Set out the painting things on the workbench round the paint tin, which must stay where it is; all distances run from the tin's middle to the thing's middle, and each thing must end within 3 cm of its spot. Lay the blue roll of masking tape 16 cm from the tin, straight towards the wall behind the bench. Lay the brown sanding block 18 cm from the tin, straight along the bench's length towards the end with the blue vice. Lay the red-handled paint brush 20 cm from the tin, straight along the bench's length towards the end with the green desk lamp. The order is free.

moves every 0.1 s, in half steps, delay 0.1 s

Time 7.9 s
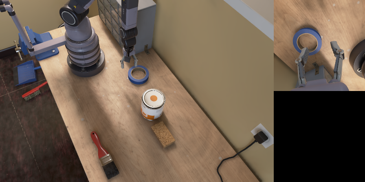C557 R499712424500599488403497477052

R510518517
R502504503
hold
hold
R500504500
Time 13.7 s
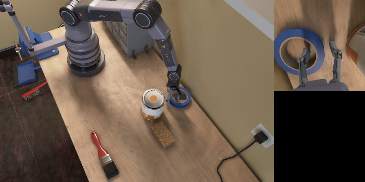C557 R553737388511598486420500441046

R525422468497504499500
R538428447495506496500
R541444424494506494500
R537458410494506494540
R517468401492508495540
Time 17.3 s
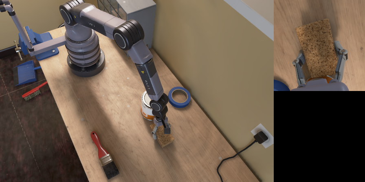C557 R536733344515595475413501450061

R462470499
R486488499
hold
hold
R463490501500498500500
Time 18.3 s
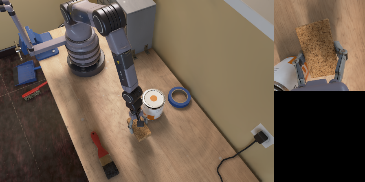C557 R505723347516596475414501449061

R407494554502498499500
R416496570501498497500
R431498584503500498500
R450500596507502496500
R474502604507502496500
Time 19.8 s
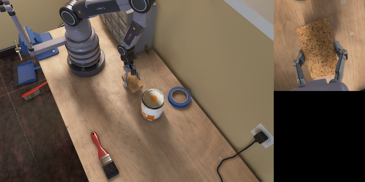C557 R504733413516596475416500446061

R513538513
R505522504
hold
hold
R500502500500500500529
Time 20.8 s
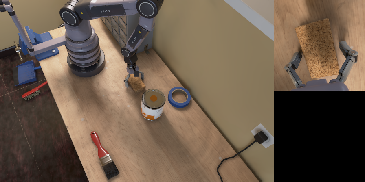C557 R505738415516596476416500446090

hold
hold
R493464497
R485430490
R470420467504500500500
R458432439505502501500
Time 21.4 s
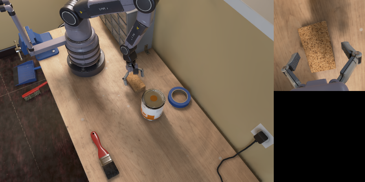C557 R503729413516596476416500446090

R452448417504504500500
R450466406502502496500
R449476400500502493500
R451480399498504492500
R450482397495504491500
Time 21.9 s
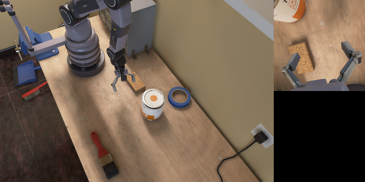C557 R491718390519596478415505447090

R448486398494504494466
R450488397493502497500
R450488397492500498500
R448490398490500499500
R447494397489502502500
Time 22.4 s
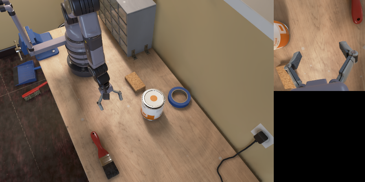C557 R479715366522594474414506449080

R450498397489504502500
R452502401491504501500
R462514413494502501500
R472524430495502503500
R485518460
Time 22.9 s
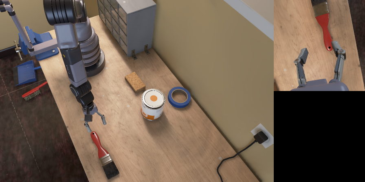C557 R465716338521592466413501450056

R493508485
R499500498
hold
R502504499
R507532489
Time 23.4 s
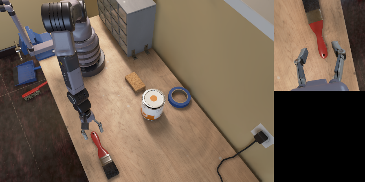C557 R464718335520591464413500451056

R513562478
R514576477
R513572478500498500485
R510558482
R507542489500500500460
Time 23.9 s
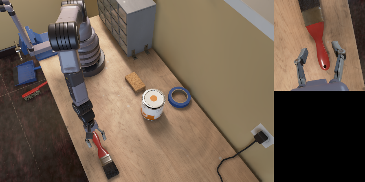C557 R467734330520591465413500450054

R504522495500500500460
R501508497500500500460
R499502498500500500465
hold
hold
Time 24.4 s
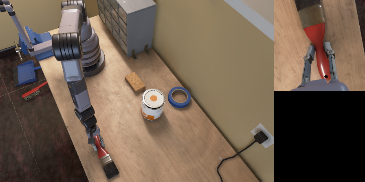C557 R468738329520591465413500450023

R500486500
R503468501502500499500
R513452502502498499500
R520450502502494499500
R514466501
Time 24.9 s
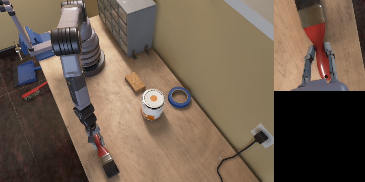C557 R469732329521592466414501449022

R505486501
R501498502
hold
R506496499
R537484503502492499500
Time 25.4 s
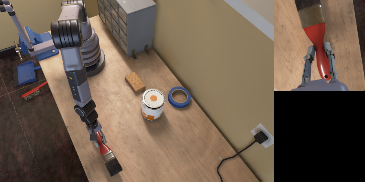C557 R471728329522592467415501448022

R572470508503484501500
R597472509501480502500
R608484512498480501500
R614492511497480499500
R615496512496478498500
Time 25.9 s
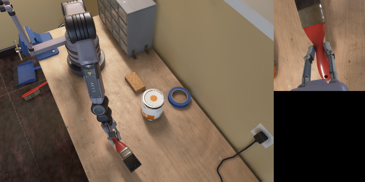C557 R492722332526592470424500436022

R614498511496478498500
R614502511495478496500
R616504509497478495500
R614508511499478494500
R611518510500478496500
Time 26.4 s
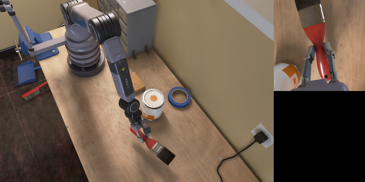C557 R520723334533590473437500423022

R604530510500478500500
R579546506502484503500
R551558504503492505500
R526556501500498504500
R510544501499500503500
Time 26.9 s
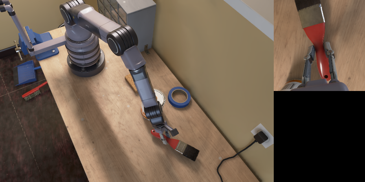C557 R543733337536591479449501414022

R502522499
R500508500
hold
hold
R500508500500502500529
hold
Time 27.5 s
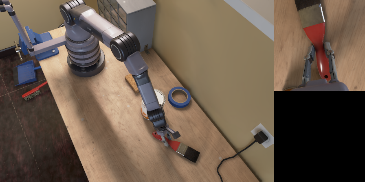C557 R544737337535591479450500414022

hold
hold
R498506501501500502500
hold
hold
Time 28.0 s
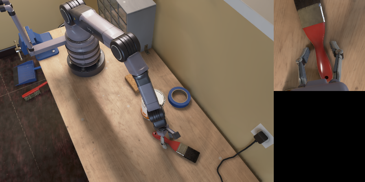C557 R544738337535591479449500414051

hold
R495488503
R490466506
R485438509
R479420512
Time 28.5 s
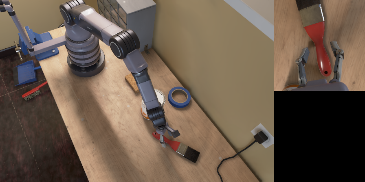C557 R542732338535591479449500414051

R478412513500500500540
R476414515500500500540
R478420513500500500540
R481430511
R486452508
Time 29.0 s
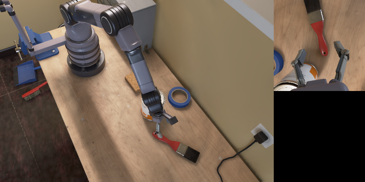C557 R537710341535591479449500414074

R493478504
hold
hold
hold
hold
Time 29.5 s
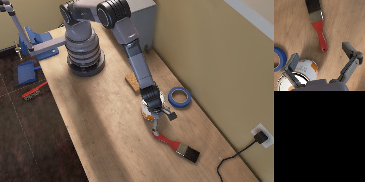C557 R536707342535591479449500414092

hold
hold
hold
hold
hold
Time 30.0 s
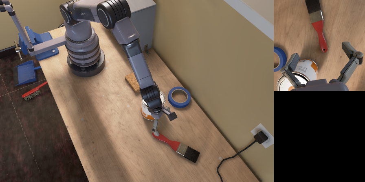C557 R536707342535591479449500414092

done
